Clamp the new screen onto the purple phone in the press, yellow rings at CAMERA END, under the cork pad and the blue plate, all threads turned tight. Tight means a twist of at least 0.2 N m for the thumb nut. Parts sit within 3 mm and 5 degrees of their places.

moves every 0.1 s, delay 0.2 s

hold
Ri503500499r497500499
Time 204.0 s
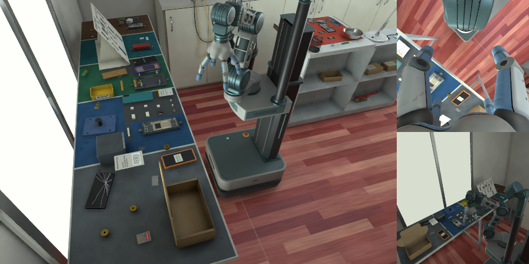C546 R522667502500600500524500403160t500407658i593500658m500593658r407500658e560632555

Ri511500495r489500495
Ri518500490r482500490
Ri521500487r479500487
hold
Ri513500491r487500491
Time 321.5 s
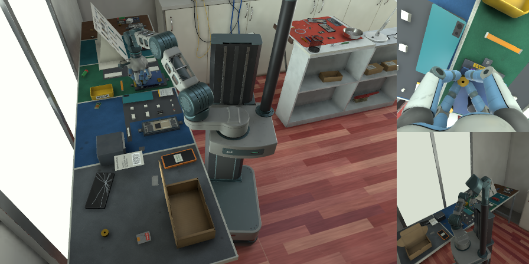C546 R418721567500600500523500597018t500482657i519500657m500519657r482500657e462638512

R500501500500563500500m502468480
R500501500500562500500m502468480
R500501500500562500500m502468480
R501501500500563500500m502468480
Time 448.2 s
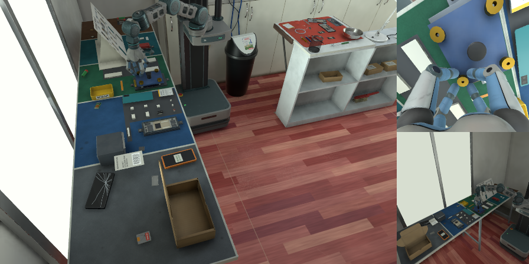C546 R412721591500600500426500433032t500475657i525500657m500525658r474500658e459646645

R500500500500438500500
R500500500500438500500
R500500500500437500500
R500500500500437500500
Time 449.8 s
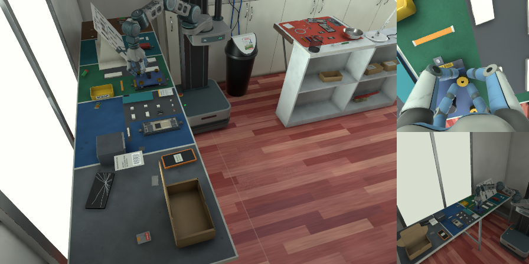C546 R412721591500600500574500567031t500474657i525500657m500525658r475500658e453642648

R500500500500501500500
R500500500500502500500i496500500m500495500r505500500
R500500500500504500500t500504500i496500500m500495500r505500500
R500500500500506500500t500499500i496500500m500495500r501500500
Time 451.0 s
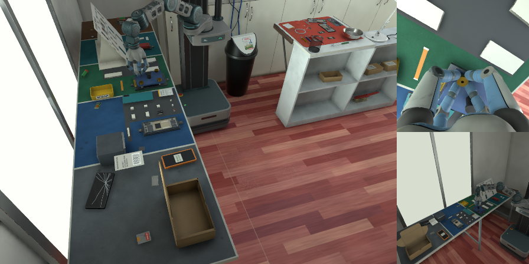C546 R412721591500600500599500488019t500480656i519500657m500518657r481500657e455642647

R500499500500561500500i471500481
R500499500501561500500
R500499501500560500500
R500499501500560500500
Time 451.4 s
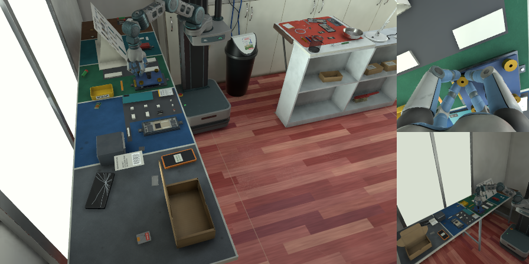C546 R412721591500600500554500416019t500480656i519500657m500518657r481500657e456643646

R500499501500561500500e505507496
R500499501500561499500
R500499501500561500500
R501499501500560500500
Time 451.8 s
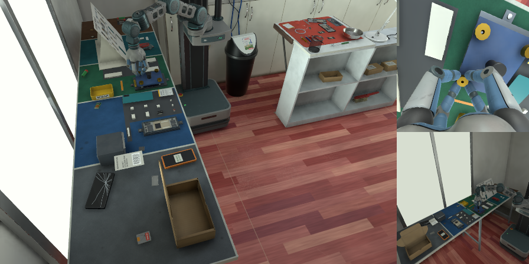C546 R412721591500600500471500404019t500480656i519500656m500518657r481500657e458645645

R501499501500561500500
R501499501500561499500
R501499501500561499500
R501499501500560500500
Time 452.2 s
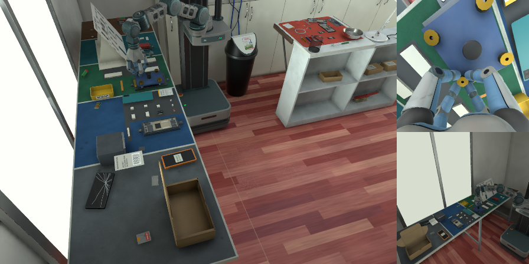C546 R412722591500600500408500461019t500480656i519500656m500518657r481500657e460647644

R501500501500560500500
R501500500500560500500
R501499500500561499500
R501500500500561500500
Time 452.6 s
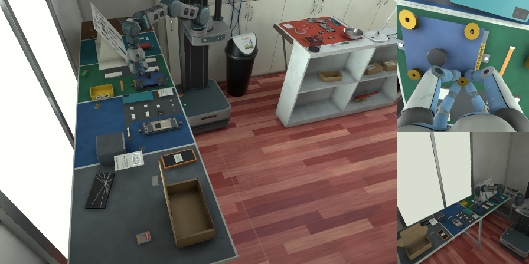C546 R412722591500600500411500545019t500480656i519500657m500518657r481500657e460648644

R501500500500561500500
R501499500500561500500e504507500
R501500500499560500500
R501500500500556501500
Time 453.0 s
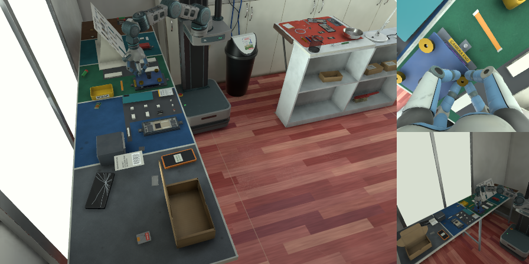C546 R412722591500600500477500597019t500480656i519500657m500518657r481500657e460650643

R500500499500537501500t500519489i471501482m501469480r531501481
R500500499i471501481m501470480r531501481
Ri471501481m501470480r531501480
R500500499500500500500i471501481m501470480r531501480
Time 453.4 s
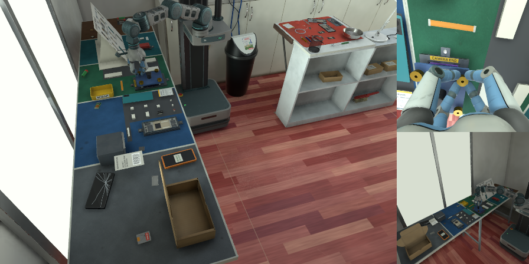C546 R412722591500600500540500592019t500480656i519500657m500518657r481500657e461652643

Ri471501481m501470480r531501480
Ri471501481m501470480r531501480
Ri471501481m501470480r531501480
R500500499500499501500t500510495i484501492m500484492r516501492
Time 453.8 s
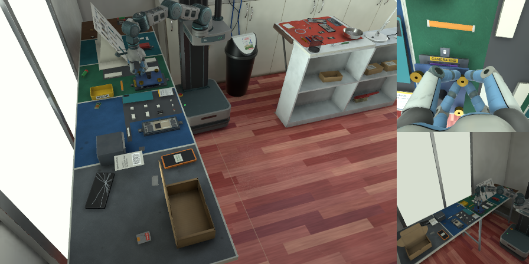C546 R412722591500600500540500591019t500480656i519500657m500518657r481500657e461652643

R500500499500498501500t500501500i499500500m500501500r499500500
R500500500499484500500t500498500i502500500m500502500r498500500
R500500500499461500500t500496500i504500500m500504500r496500500
R500500500500444500500
R500500500500438500500t500497500
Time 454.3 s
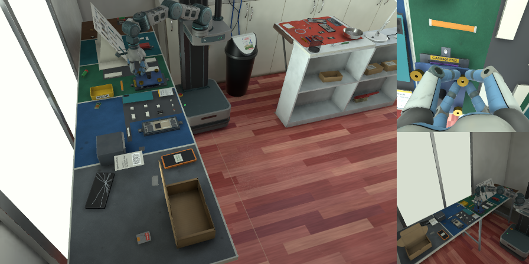C546 R412721591500600500532500595022t500479657i521500657m500520658r479500657e461652643

R500500500500438500500t500499500i502500500
R500500500500438500500t500501500r499500500
R500500500500437500500t500501500m500503500r498500500
R500500500500437500500t500500501r498500500e500498501
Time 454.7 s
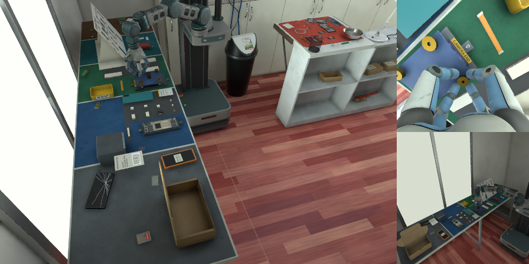C546 R412721591500600500451500587028t500475657i523500657m500523657r477500657e461650644

R500500500500438500500t500499500i501500500r498500500
R501500499500438500500
R499500500500438500500
R500500501500437500500
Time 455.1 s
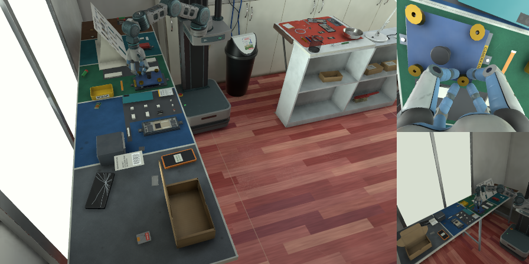C546 R412721591500600500401500516031t500476657i525500657m500525657r475500657e460648644

R500500500500437500500
R501500500500438500500i501500500
R500500500500438500500t500499501r499500500
R500500500500438500500m500501500
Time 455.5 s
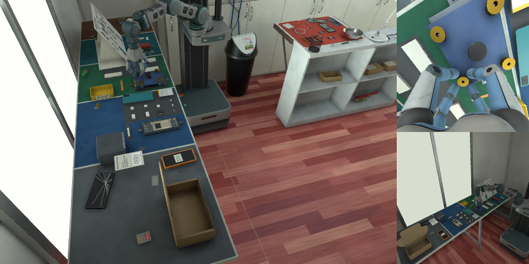C546 R412721591500600500426500433032t500475657i525500657m500526657r474500657e459646645

R500500500501438500500e498500499
R500500500501438500500
R501500499500437500500
R500500500500437500500
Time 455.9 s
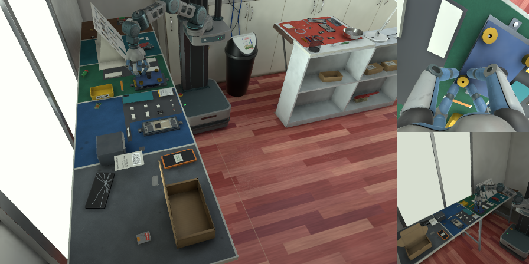C546 R412721591500600500506500400033t500474657i526500657m500526657r474500657e458645645

R500500501500438500500
R500500500500438500500
R500500500500437500500
R500500500500437500500
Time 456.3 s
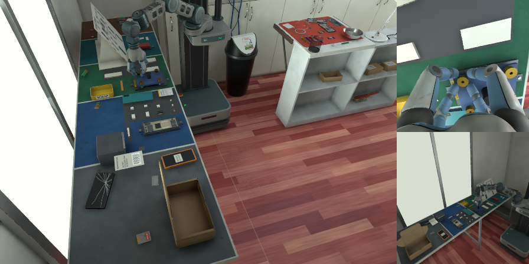C546 R412721591500600500582500442033t500474657i526500657m500526657r474500657e456643646

R500500500500438500500
R500500500500438500500
R500500500500451500500
R500500500500475500500
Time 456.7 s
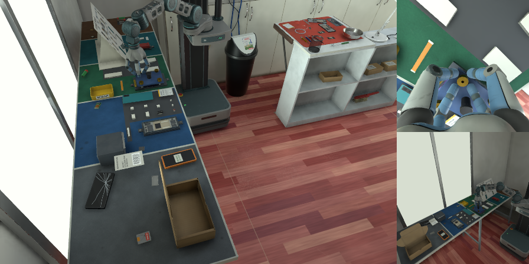C546 R412721591500600500596500528033t500474658i526500657m500526657r474500657e454642647

hold
R502500500500499500500t500501499
hold
Rt500502499
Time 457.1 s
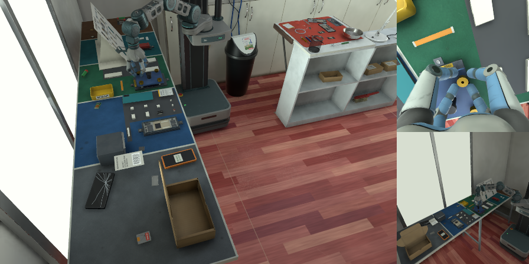C546 R411721591500600500575500567035t500473658i526500657m500526657r474500657e453642648

Rt500502499i496500500m500496500r504500500
R501500499500502500500t500501500
R501500499500503500500
R501500500500504500500i496500501m500496501r504500501
R500500500500506500500i496500500m500496500r504500500
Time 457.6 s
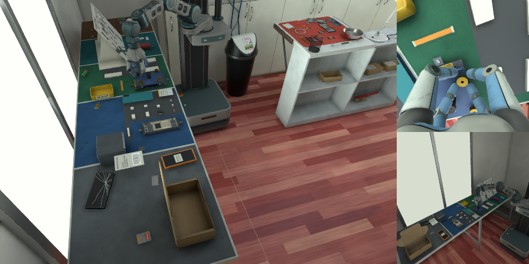C546 R412721591500600500575500566033t500472658i524500657m500524657r476500657e453642648

R500500500500511500500i496500500m500496500r504500500
R500501500500519500500i501500500m500495500r501500500
R500501500500535500500t500506498i492500497m500493497r507500497
R500501500500550500500t500515493i478500488m500480489r520500489
